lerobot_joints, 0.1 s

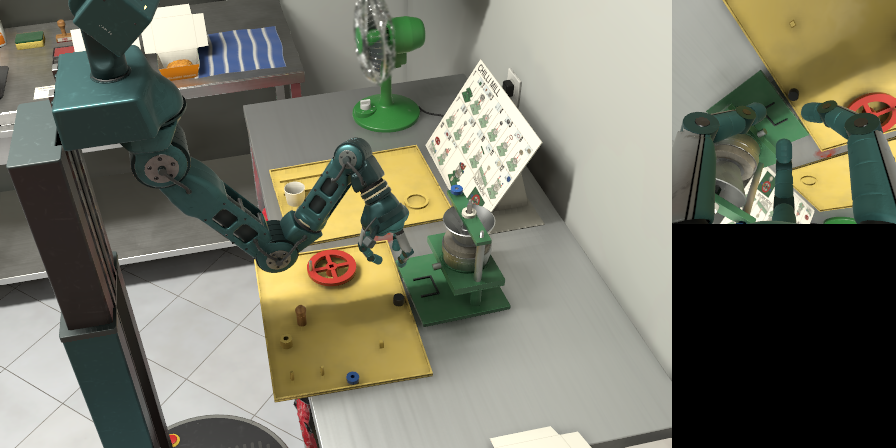R joints -4 28 117 -41 -112 -138, 513 -42 203, 14 -1 -99, -44 89 -7, 42, tips 0 -29 152, 25 14 153, -25 14 153. Torso joints 733. Base. Camera 188 -1267 1356, 13 75 -64, 98 -20 -4
{"j1.pos": -3.5, "j2.pos": 28.0, "j3.pos": 116.8, "j4.pos": -40.7, "j5.pos": -112.3, "j6.pos": -137.7, "grip.pos": 28, "thumb_x.pos": 0.0, "thumb_y.pos": -29.3, "thumb_z.pos": 152.5, "index_x.pos": 25.0, "index_y.pos": 14.4, "index_z.pos": 152.7, "middle_x.pos": -25.1, "middle_y.pos": 14.5, "middle_z.pos": 152.9, "t1.pos": 733.5, "forward.pos": 0.0, "left.pos": 0.0, "turn_left.pos": 0.0}

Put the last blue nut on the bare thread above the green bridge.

{"j1.pos": 0.2, "j2.pos": 20.6, "j3.pos": 123.4, "j4.pos": -41.3, "j5.pos": -112.1, "j6.pos": -136.5, "grip.pos": 28, "thumb_x.pos": 0.0, "thumb_y.pos": -29.3, "thumb_z.pos": 152.5, "index_x.pos": 24.9, "index_y.pos": 14.2, "index_z.pos": 152.6, "middle_x.pos": -25.3, "middle_y.pos": 14.4, "middle_z.pos": 152.9, "t1.pos": 733.5, "forward.pos": -0.1, "left.pos": 0.0, "turn_left.pos": 0.0}
